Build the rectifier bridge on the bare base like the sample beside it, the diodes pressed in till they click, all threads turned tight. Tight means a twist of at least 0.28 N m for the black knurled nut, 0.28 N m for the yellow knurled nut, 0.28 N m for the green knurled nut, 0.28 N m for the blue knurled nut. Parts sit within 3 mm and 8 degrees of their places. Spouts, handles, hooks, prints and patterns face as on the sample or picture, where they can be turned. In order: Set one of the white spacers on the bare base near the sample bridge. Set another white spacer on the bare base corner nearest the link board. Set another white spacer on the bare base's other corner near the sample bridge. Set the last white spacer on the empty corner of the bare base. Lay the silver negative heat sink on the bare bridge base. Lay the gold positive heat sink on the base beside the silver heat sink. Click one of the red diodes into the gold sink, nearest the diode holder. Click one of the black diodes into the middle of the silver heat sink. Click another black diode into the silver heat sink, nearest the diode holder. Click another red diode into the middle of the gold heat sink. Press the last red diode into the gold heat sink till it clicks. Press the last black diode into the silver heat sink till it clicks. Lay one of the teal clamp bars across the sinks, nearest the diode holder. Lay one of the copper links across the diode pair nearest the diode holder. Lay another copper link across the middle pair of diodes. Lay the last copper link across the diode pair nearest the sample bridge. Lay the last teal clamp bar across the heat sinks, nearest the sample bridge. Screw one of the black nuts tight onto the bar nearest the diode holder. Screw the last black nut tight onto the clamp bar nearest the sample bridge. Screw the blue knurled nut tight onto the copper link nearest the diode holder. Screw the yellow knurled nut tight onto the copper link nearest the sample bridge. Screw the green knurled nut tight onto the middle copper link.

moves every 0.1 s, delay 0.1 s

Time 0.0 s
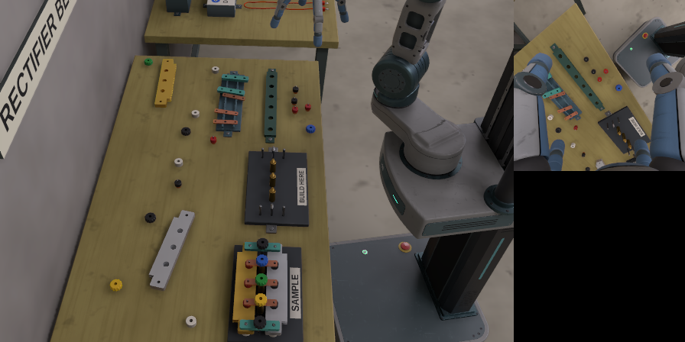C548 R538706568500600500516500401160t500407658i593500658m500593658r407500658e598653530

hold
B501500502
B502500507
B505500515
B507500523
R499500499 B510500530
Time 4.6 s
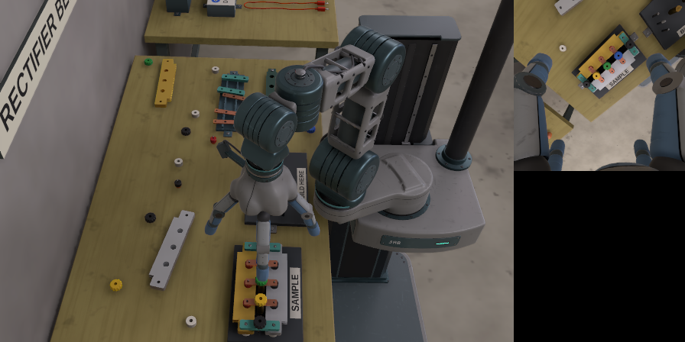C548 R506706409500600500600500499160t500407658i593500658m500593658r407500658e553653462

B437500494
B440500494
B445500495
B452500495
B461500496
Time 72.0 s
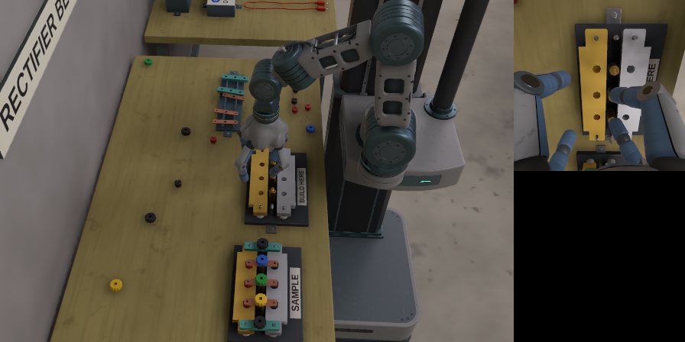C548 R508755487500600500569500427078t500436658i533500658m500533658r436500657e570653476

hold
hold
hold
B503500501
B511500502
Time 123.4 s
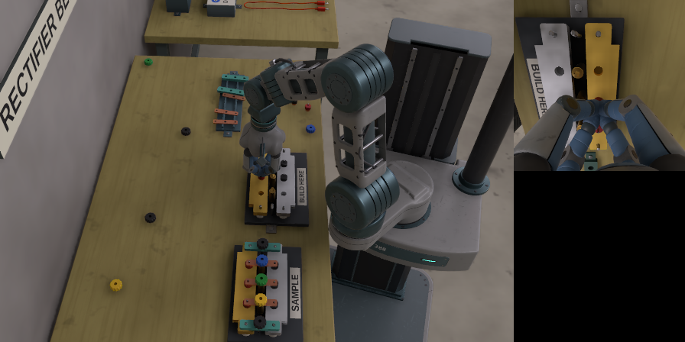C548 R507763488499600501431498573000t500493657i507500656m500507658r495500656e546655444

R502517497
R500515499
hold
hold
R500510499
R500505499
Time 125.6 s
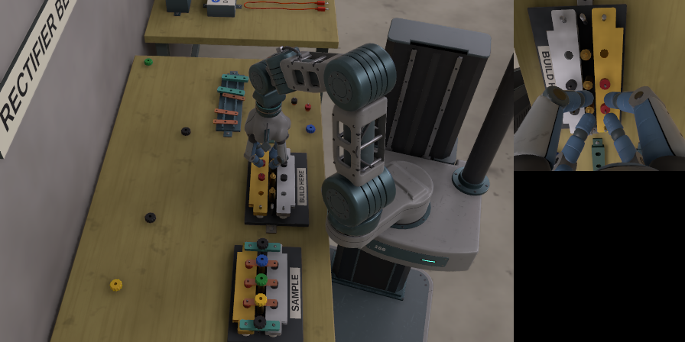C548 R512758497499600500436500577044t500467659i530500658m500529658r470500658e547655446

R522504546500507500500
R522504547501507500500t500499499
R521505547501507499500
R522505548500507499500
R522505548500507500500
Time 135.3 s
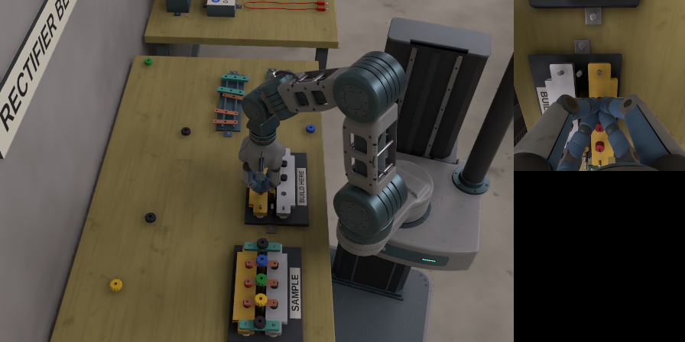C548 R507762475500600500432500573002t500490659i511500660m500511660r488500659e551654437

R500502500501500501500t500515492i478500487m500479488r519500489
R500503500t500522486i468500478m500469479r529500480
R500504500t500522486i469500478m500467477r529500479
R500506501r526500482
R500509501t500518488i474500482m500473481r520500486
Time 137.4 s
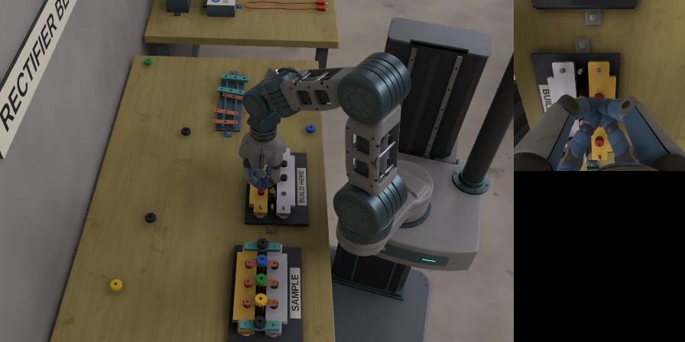C548 R507758475499600500432499573004t500488660i509500659m500512661r492500657e553653435

Ri494500497m500491496r501500500
Ri494500497m500492496
Rr501500500
Rt500507497i495500497
R500500500
Rm500492496r501500500
hold
Rt500506497
Rr500500499
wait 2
Rt500506497
hold
R501500502t500505497i496500497m500494496r499500500
R502501508t500496498i505500499m500503498r491500501
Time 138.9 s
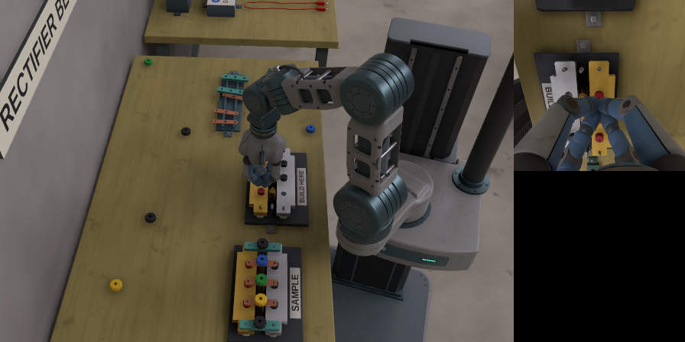C548 R507757475499600500432500573005t500488660i510500659m500512661r491500656e554653434

R504502518t500481500i519500499m500516498r479500501
R508503531t500480499i525500499m500523498r474500501
R511503541t500481498i521500499
R513503548t500491498
R514504551r496500500
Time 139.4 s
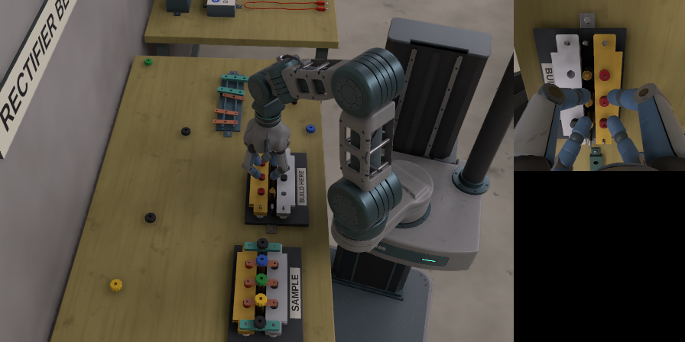C548 R511758490499600500432500573048t500466658i533500658m500533658r466500657e548654444

R514505552r499500500
R514504552
R514504552t500501500i499500500m500499500r501500500
R514504552
R514504552501500499500
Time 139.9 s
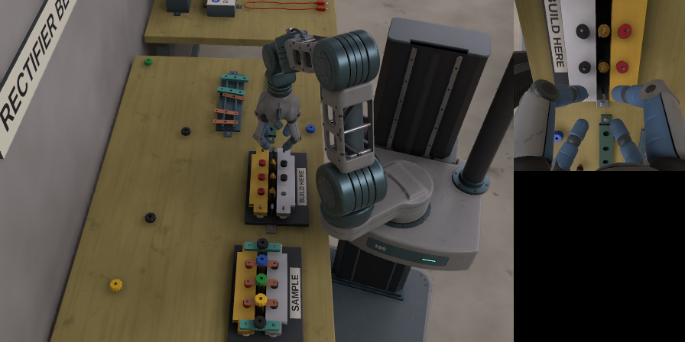C548 R519760518499600499432500573052t500465658i536500657m500536658r464500657e542657464

R514504552
R514505552
R514505552
R514505552
R514506551
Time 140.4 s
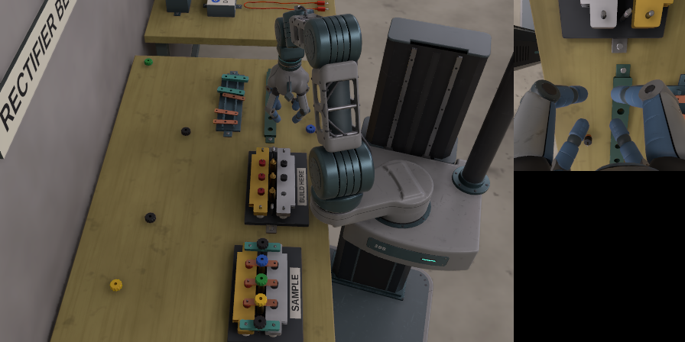C548 R526763546500600499432501573051t500465658i535500657m500535658r465500657e539664487

R513509548
R511510541
R508509530
R505507518
R502504507
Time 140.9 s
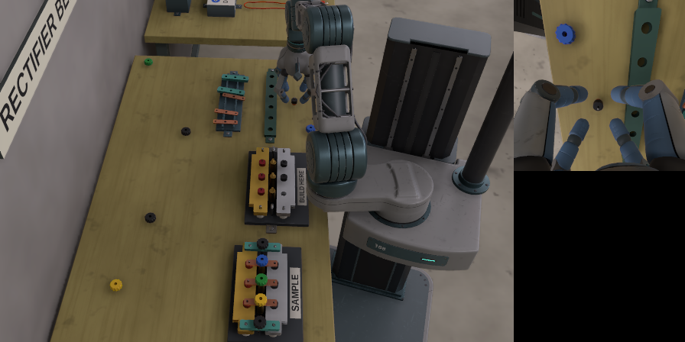C548 R532767568500600499432501573051t500465658i535500657m500535658r465500657e540671504

hold
hold
hold
R499507500t500505500i495500500m500494500r505500500
R499513500
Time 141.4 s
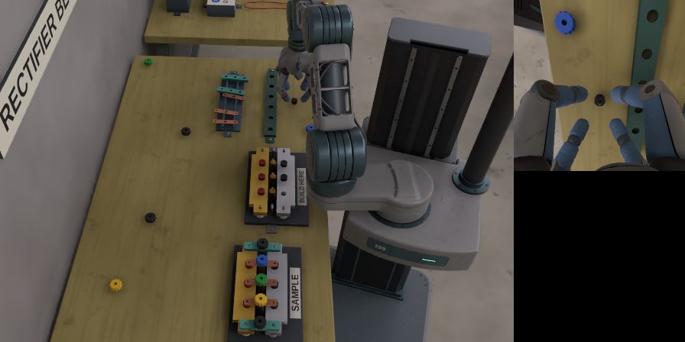C548 R532768569500600500432500573051t500465658i535500657m500535658r465500657e540671505

R499515500500499501500t500505500i495500500m500494500r505500500
R500512499t500505500i495500500m500494500r505500500
R501508500t500505500i495500500m500494500r505500500
R500505500t500505500i495500500m500494500r505500500
Rt500505500i495500500m500494500r505500500
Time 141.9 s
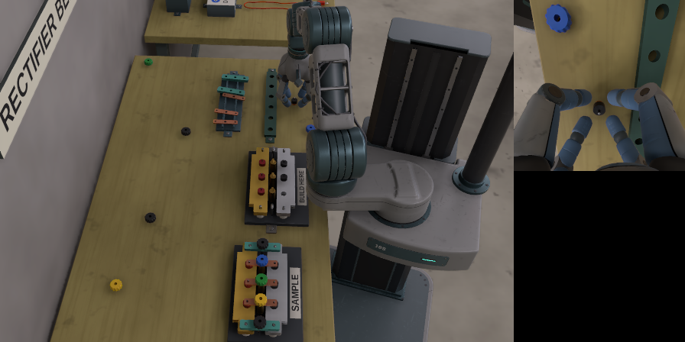C548 R532775569499600500431500573032t500474658i527500657m500525658r473500657e540673507

Rt500505500i495500500m500494500r505500500
Rt500505500i495500500m500494500r505500500
Rt500505500i495500500m500494499r505500500
Rt500505500i495500500m500494499r505500500
Rt500505500i495500500m500494500r505500500
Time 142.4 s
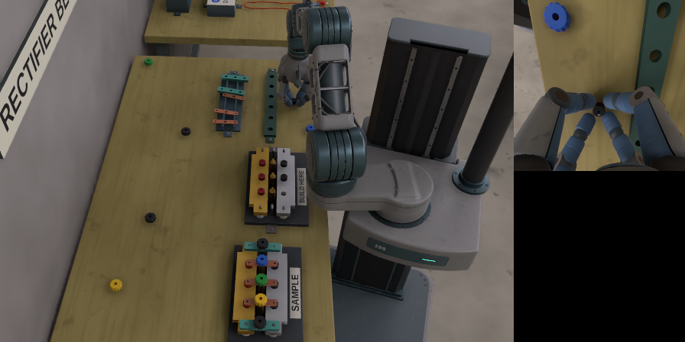C548 R532775569499600500431500573016t500481658i520500657m500517658r480500657e540673507

Rt500500499i495500500m500499500r505500500
Rt500500499i495500500m500500499r501500500
Rt500504498i498500498m500494497r503500498
Rt500508497i493500496m500489495r508500495
R500496500t500510496i489500494m500485493r513500493
R500491498t500508497i491500495m500488494r510500495
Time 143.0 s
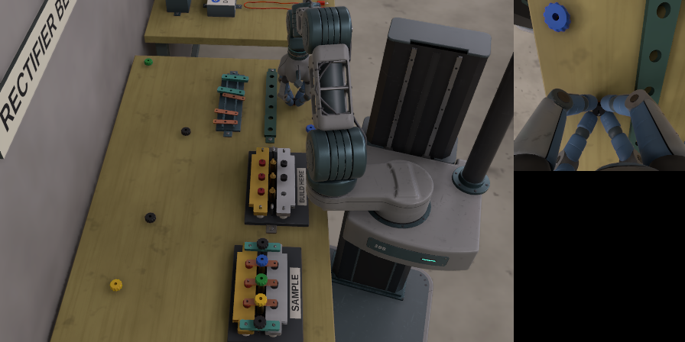C548 R532775569499600500431500573013t500483657i516500657m500515658r483500657e540673507

R499484493
R498478484
R497473472m500487494r510500495
R496471460
R495475452t500509496i490500495m500486494r512500495
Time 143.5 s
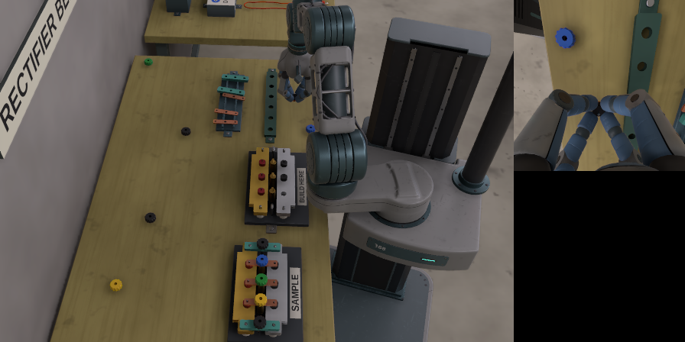C548 R531764560499600501431499573013t500484658i516500657m500515658r483500657e541665493

R494481449t500510496i488500494m500485493r513500494
R493489448t500510495i487500494m500484492r514500493
R493495447
R494498447
R494499447
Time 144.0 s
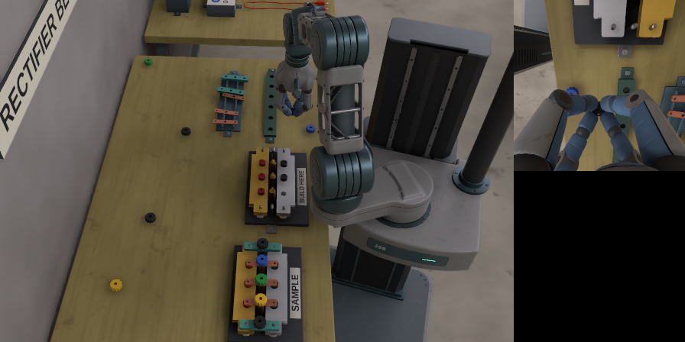C548 R528757532499600501431499573012t500484658i515500657m500515658r484500657e543657467

R494500447
R494500448
R494500448
R494500448
R494500448
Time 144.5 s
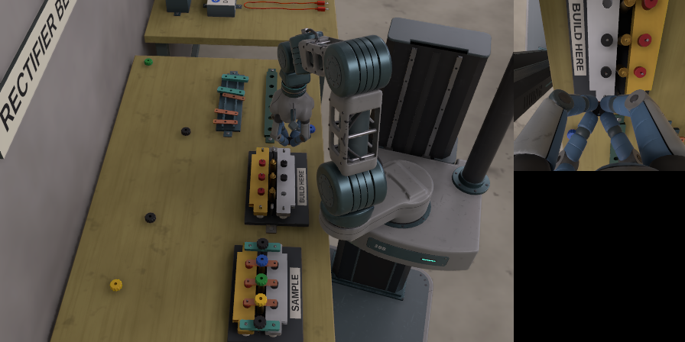C548 R524756504499600501431499573012t500484658i515500657m500515658r484500657e550653444

R494501448
R494503451
R495506456
R496511468
R498514480
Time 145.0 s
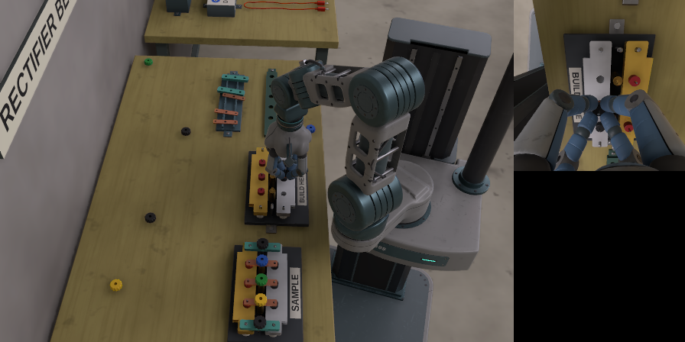C548 R522758478500600501431499573012t500484658i515500657m500515658r484500657e559653430

R499512490
R499509497e500502505
hold
hold
R500500501
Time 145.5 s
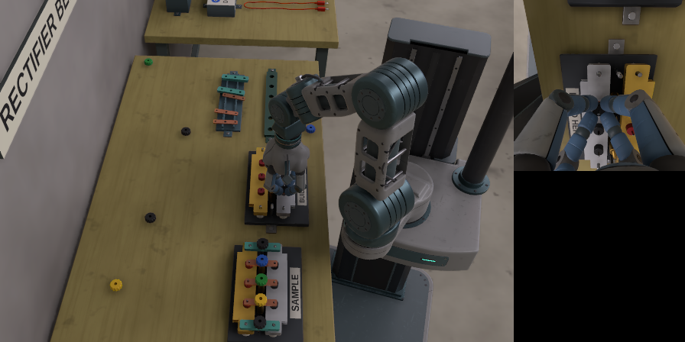C548 R521763474499600500431499573012t500484657i515500657m500515658r484500657e559653432

hold
Rt500511495i485500492m499481490r516500492
R500501500t500515493i480500488m499476486r521500488
R499503500t500515492i479500487m499475485r522500487
R499504500
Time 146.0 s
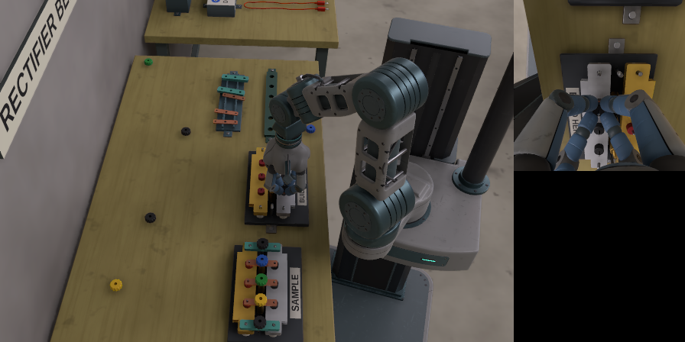C548 R521764474499600500431499573012t500484658i515500657m500515658r484500657e558653432

R500504500
R500504500m499476485
R500504500m499476485
R500505500
R500506500
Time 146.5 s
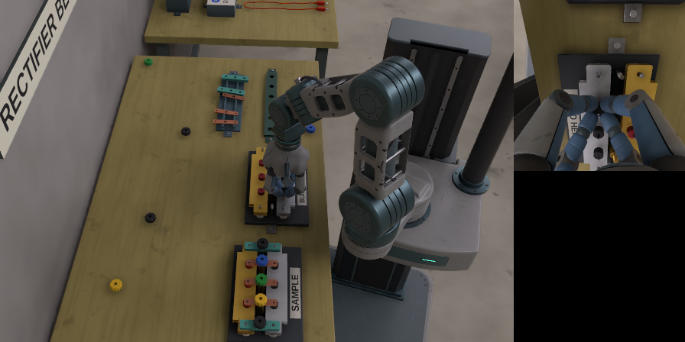C548 R521766474499600500431499573011t500484657i515500657m500515658r484500657e557653433

R500504500
R500502500
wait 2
R500501500t500508497i489500495m500487494r511500495
R500500500t500501500i499500500m500501500r499500500
R500499500t500498500i502500500m500502500r498500500
R500498500t500496499i504500499m500504499r496500499
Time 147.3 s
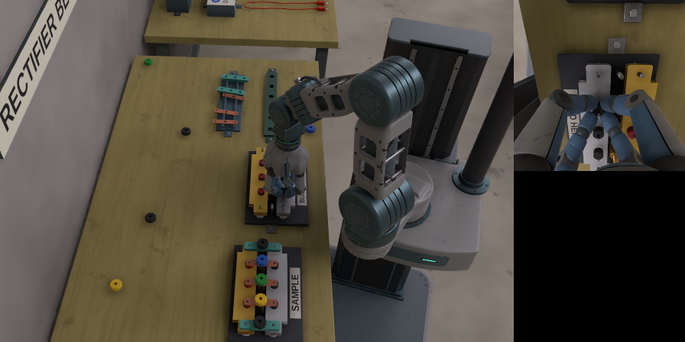C548 R521766474499600500431499573015t500483658i516500657m500517658r482500658e557653433

R500496500t500495499i504500499m500504499r496500499
R501493500500500499500r497500500
R501492500t500498500m500504500
R500493500i502500501
R500496500
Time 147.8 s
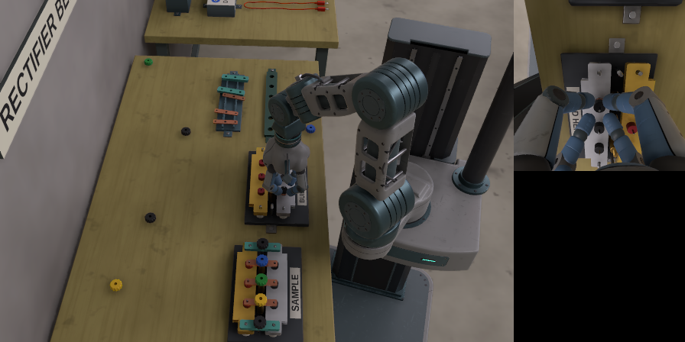C548 R521762474500600500431500573025t500478657i520500657m500522657r478500657e559653431

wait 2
Rt500504500i496500500m500495500r504500500
hold
Rt500504500i495500500m500495500r505500500
Rt500504500i495500500m500495500r505500500
Rt500504500i496500500m500495500r505500500
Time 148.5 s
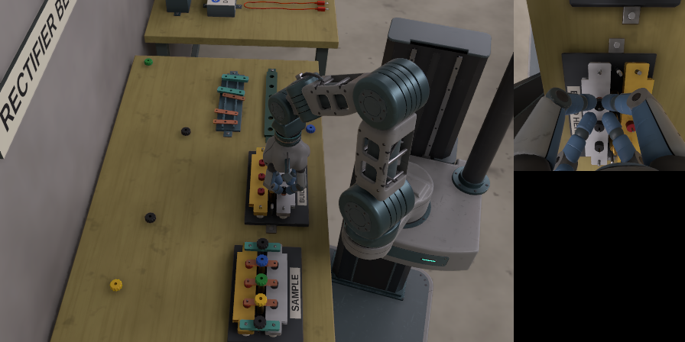C548 R521762474500600500431500573016t500482657i517500657m500518658r483500657e559653431

Rt500504500i495500500m500495500r505500500
Rt500504500i495500500m500495500r505500500
Rt500504500i495500500m500495500r505500500
Rt500504500i495500500m500494500r505500500
Rt500505500i494500500m500493499r506500500
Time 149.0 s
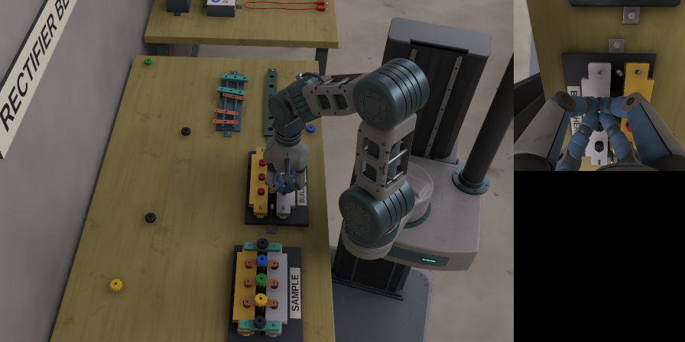C548 R521762474500600500431500573006t500488658i512500658m500512659r488500658e559653431

Rt500506500i494500499r506500499
R500500501t500503499i495500498r505500498
R499501501500500501500t500506497i490500495m500489495r510500495
R499503501t500507496
R500504500m500489495
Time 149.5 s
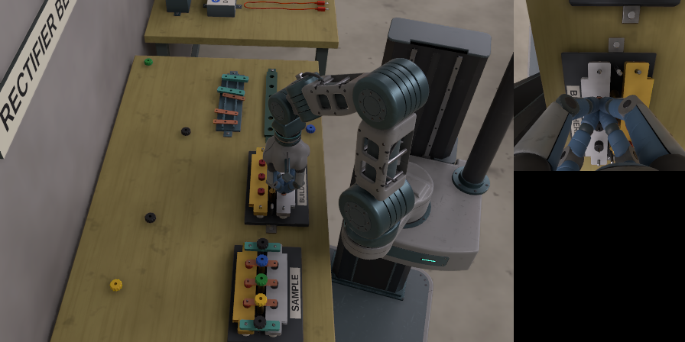C548 R521762475500600500431499573000t500490658i509500659m500508659r491500659e559653431

R500506499t500512494i482500490m500482490r518500490
R500508499t500518489i472500481m500472481r528500481
R500510500t500522486i468500477m500468477r532500477
R500513500i468500477
R500515500
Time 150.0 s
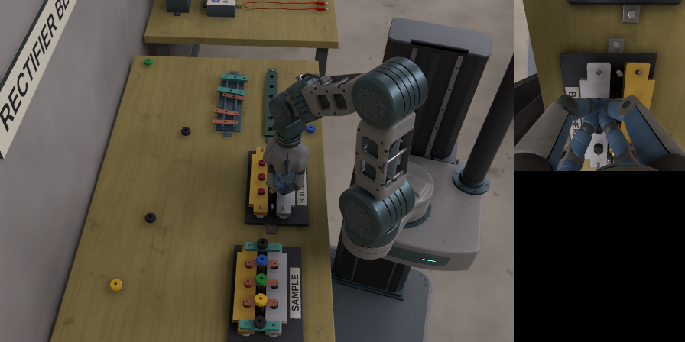C548 R521764475499600500431499573000t500491658i508500658m500507658r492500658e558653432

R499514500e496504508
R499514500
hold
hold
R499509500t500517490i475500484m500475484r525500484
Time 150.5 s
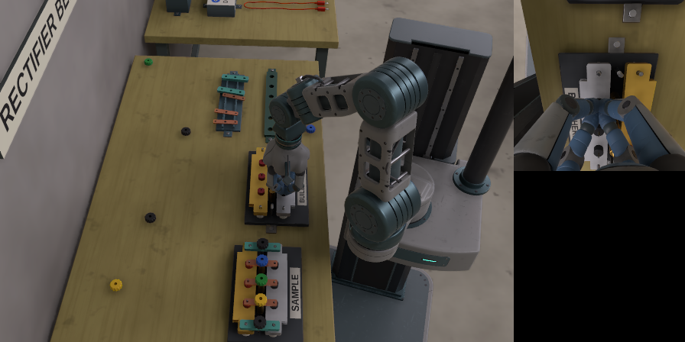C548 R521764475499600500431499573000t500490658i508500658m500507658r492500658e558654433

R499504500t500513492i480500488m500480488r520500488
R499500500t500510494i484500491m500485491r516500491
R500496500t500508496i487500494m500488494r513500494
R500491500500500500500t500507497i489500495m500490495r511500495
R500487500t500505498i492500496m500492496r508500496
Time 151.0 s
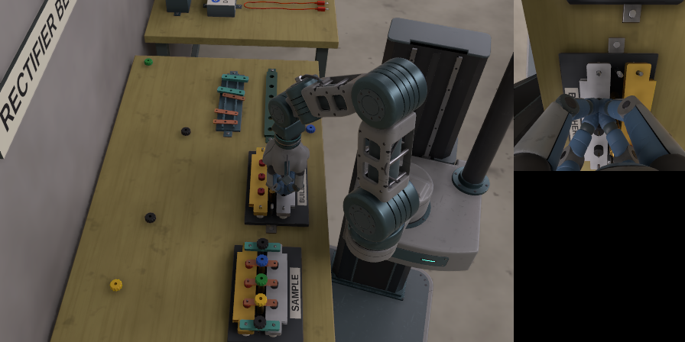C548 R521763475500600500431500573000t500493656i508500659m500507659r492500659e559654432

R500485500t500502499i492500496m500493496r508500496
R500484500t500502499i492500496m500493496r508500496
R500490500m500493496
Ri492500496m500493496r509500496
R500500500t500503499r509500496
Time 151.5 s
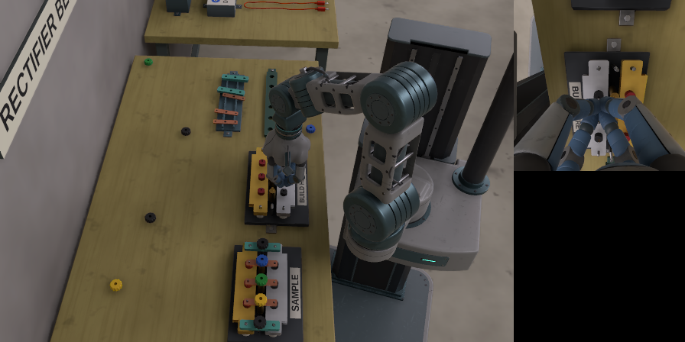C548 R521757475500600500431500573000t500491658i512500660m500510660r488500660e562653429

Rm500493497r508500496
Rt500502499i495500498m500494497r505500498
Rt500490504i509500503m500506502r491500503
Rt500465508i547500506m500529507r454500506
Rt500441506i587500494m500560505r413500494
Rt500435498i596500477m500573497r404500477
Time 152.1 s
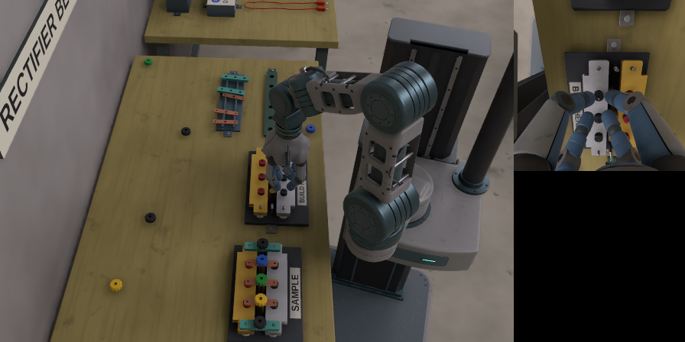C548 R521757475500600500431500573060t500457666i553500667m500536666r447500668e562653429

Ri568500473m500555492r431500473
Rt500475493m500531491r466500480
Rt500487495i515500488m500514495r486500489
Rr493500494
R499500501t500502499m500496499
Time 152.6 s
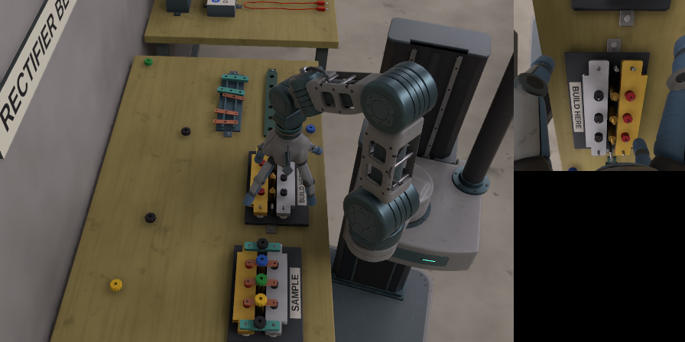C548 R521757475500600500431500573160t500408658i622500640m500593658r378500640e562653429

R498500507500502500500t500511499m500489499
R495501516500503500500i501500499
R491502529500506500500t500510499m500490499
R488502540500508500500t500512500m500488500
R486502548500510500500t500513500m500488500
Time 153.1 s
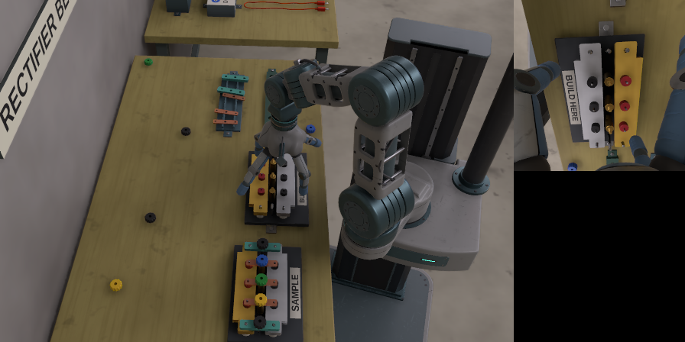C548 R517757486500600500438500578135t500423657i624500638m500578657r376500638e554654437

R486502551500510500500t500513500m500488500
R485502553500510500500t500512500m500488500
R485502553501510501500t500512500m500488500
R485502553501510501500t500512500m500488500
R485502552501509500500t500512500m500488500
